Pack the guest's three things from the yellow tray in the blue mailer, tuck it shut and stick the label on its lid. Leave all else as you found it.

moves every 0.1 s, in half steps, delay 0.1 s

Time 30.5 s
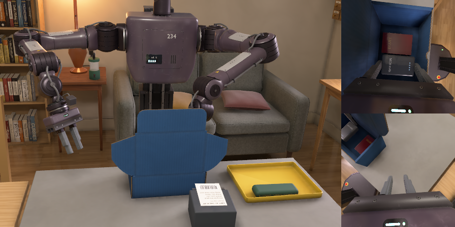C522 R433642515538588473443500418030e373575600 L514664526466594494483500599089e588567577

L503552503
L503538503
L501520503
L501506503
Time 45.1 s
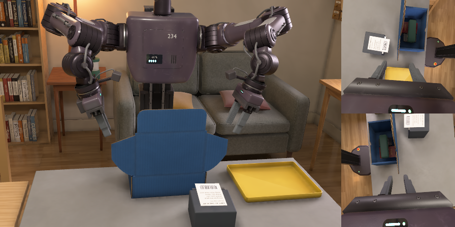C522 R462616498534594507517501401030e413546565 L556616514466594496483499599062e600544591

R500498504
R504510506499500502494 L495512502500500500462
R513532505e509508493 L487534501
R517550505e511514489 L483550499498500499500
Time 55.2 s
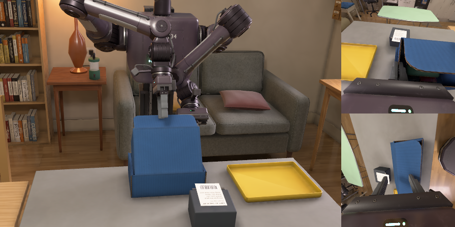C522 R502620532508590458485543589059e428532567 L532643538513557419401500484002e560543574

R497528507
hold
hold
hold
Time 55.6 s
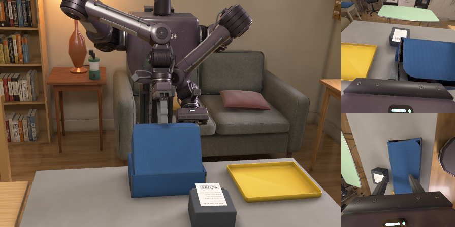C522 R502623532508590458485543589059e429533567 L532643538513558420401500484002e560543574

L499496502500498500513
hold
hold
hold
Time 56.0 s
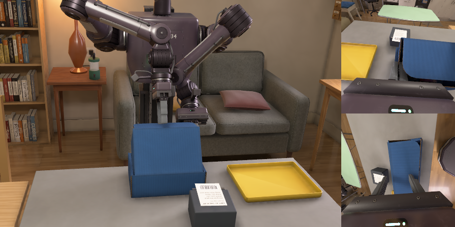C522 R502623533507590458485543589060e429533567 L532642538514558420401500483011e560542574

hold
hold
L500498506
L496486524507500503500e505474513
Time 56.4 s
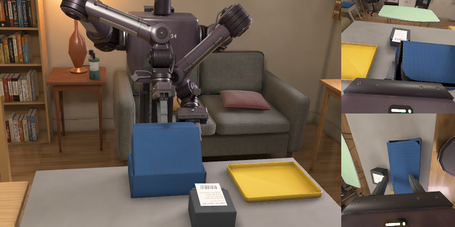C522 R502623533507591458485542589060e429533567 L532642538514558420401500483015e560542574

L500476541516500503500e527456524
L523476538527502503500
L547484526535508504500
L564488518538512507500
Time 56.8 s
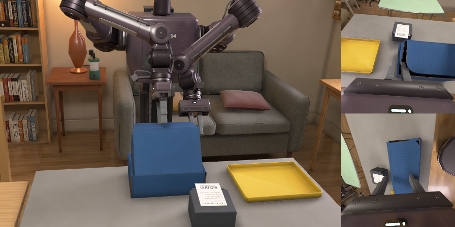C522 R502623533508591458485542589060e429533567 L536638545511572432401501485015e579533584

L570488514538512507500
L548490509528510505500e609518581
L517496505514506502500
L501500503
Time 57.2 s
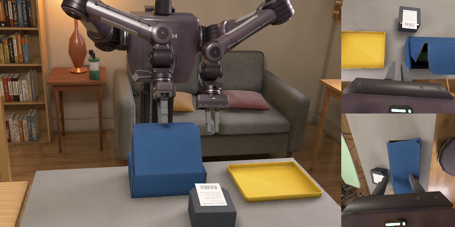C522 R502623533507591458484542589060e429533567 L547636547503585447400499492015e603535600

hold
hold
hold
L510512456513498501540e516540487
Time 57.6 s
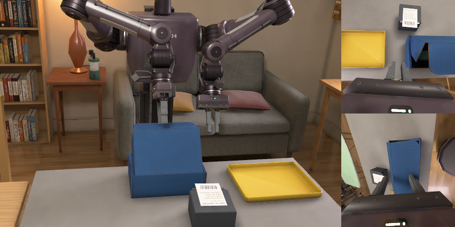C522 R502623533507591459484542589060e429533567 L547636547504585448400500492015e603535600

L522526412527494503540e518572468
L530534393533492505540e498570454
L528532397533494505540e469542446
L521528403531494504540e444526437
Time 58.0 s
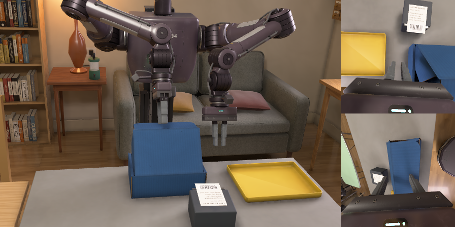C522 R502624533507591459484542589060e429533567 L553643526503595469401499488029e602547591

L514526406529494503540
L487528417527496503540
L457532428523496501535
L423532446519496501500
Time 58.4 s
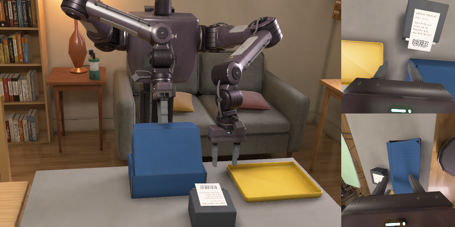C522 R502623533507591458484542589060e429533567 L550650507501600490401500484055e582554576

L399528466513498501500
L391526480508500501500
L395526486506500500500
L408526492504500500500
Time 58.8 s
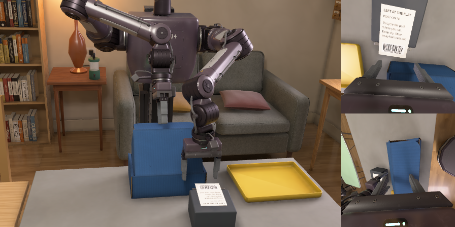C522 R502623533508591458485542589060e429533567 L527657502500600500401500484090e556564568

L422522500
L448514511
L475506522
L493500521
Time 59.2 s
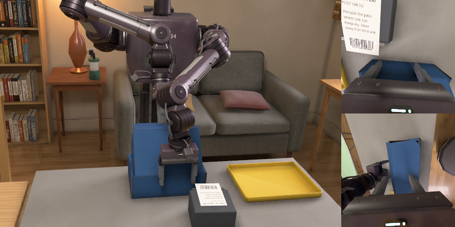C522 R502623533508591458485542589060e429533567 L515661503501600500401501484090e545568568

hold
hold
R500504500500500500504
R500520500
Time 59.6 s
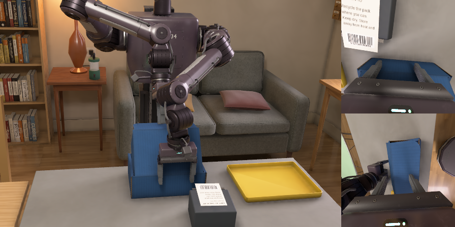C522 R502624533507591459484542590060e429533567 L515661504501600500401501484090e547568568

R502540501498502499500
R503550499 L501500507502500501500
R503552497
R502554494
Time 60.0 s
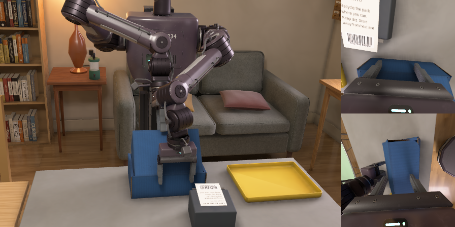C522 R502633533507591459485542590064e431538564 L514661504500600500401500483090e547568568

R503552493e519524486
R503548493e519526486
R502544496e514528487
R501538503502500501500
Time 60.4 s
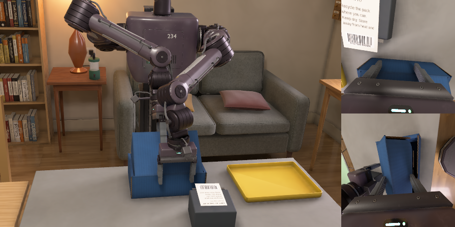C522 R502644531507591459485542590065e434543561 L515661504500600500401500483090e547568568

R500530506504500502500
R498524510508500501500
R498518514510500502500
R500510511508500501500
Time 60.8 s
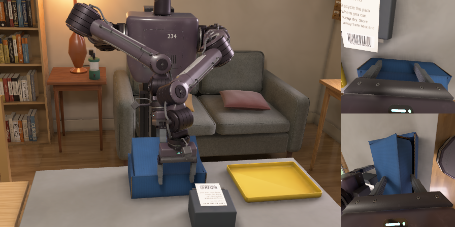C522 R502649533506593463485538591066e435545560 L515661504500600500401500483090e547568568

R500504506
hold
hold
R497510518523500503504 L502498505500500500460
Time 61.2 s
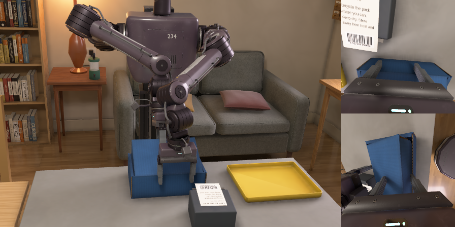C522 R502649534506593464485537592065e435546560 L515661504500600500401500483090e547568568

R496518531541500506500 L503494503499500502460
R496520524534500506500 L506478492496494505460
R498520514518500503500 L513462484491486507500
R501518509 L520468489484474513500
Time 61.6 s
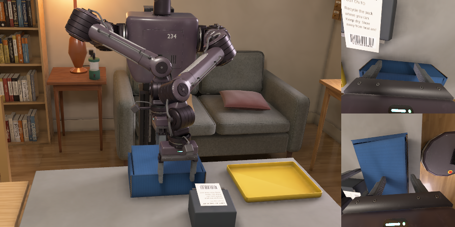C522 R501653538503599485484515597070e435549558 L515657502498600497402497479079e551565568

R500518506504500502500 L526484496477464519460
R500518504 L527492498472458521460
R500516504 L525494502471456523500e607508525
L523494503471456523500
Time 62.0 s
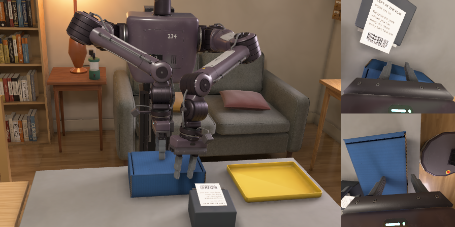C522 R501656538502599486484514598070e435552558 L521654501487596475415476453024e577564572

R501498503e506496500 L523492501471458523500
R499470502e498480506 L525494502471458523500
R493440497501500498500e478470510 L527496503471458523500
R467432480505500489500e434474518 L527494503471458523500
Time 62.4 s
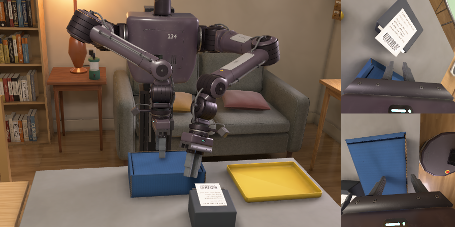C522 R501650538503599487484514598070e434548559 L527653500484585450440451437024e594569580

R438440461511498479500e395486528 L527492503472458521500
R420454447514498471500e381502535 L524494504472456521500
R416464443515498469500 L521494507472456521500
R422470448513498473500 L523492512471458523500
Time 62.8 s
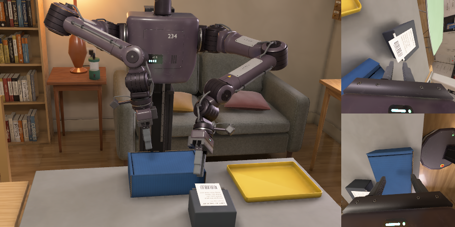C522 R485640527522597496485507599070e409547567 L533652501491570429472430435024e602575586

R437474458512498477500 L526490515472460521500
R461482475508498486500 L523492516475462518500
R479490487503498493500 L517492516479468515500
R493496495502500496500 L511494511485480511500
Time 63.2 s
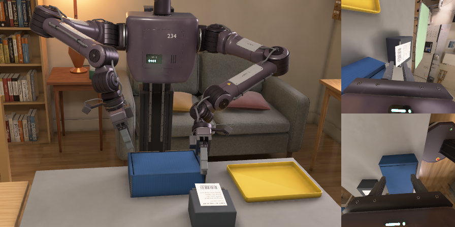C522 R475636520534594503484503599070e400549571 L537650504505554416500416446024e605580589

R498498499 L507498505493490506500
L503498503497496503500
hold
hold
